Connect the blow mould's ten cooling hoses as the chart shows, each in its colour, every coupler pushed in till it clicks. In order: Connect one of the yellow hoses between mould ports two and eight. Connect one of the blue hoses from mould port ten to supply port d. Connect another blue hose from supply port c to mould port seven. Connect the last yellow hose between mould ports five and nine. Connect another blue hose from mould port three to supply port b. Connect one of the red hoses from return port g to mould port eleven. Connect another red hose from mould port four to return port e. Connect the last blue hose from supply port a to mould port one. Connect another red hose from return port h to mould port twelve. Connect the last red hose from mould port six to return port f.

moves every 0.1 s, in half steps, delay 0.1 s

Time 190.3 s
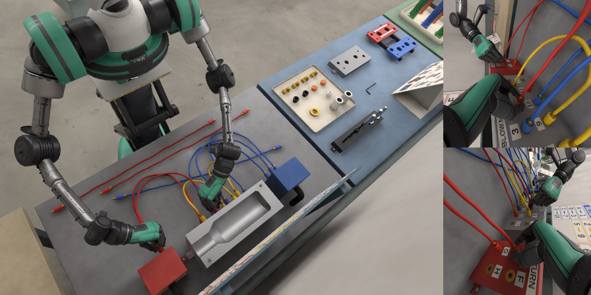C562 R473734279539578451579499562003t516534624i516560625m506545563r490543556l478542551e379696344 L518736313531578446587500550004t516467624i516441625m507455563r490457556l478458551e520701432

R510496472 L530496481
R511496470 L531496479
L528498481498498499500t501468485i506536481
R509498476 L526500482
hold
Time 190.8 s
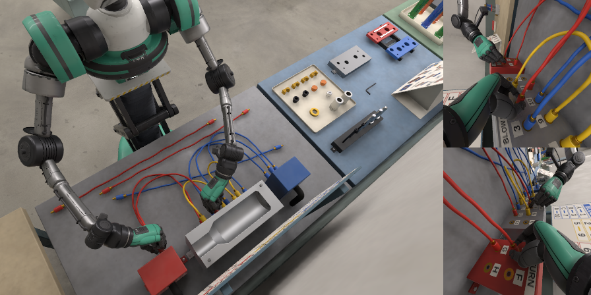C562 R474734277539579452578499562003t518534624i516560625m506545562r490543556l478542551e382695343 L519736312530578446587501549002t521464623i516438626m507455563r490457556l478458551e521700430

R505498487 L512502492
R501500496 L500504496
R499502502 L492504499
R500502506 L489504502
L490504503
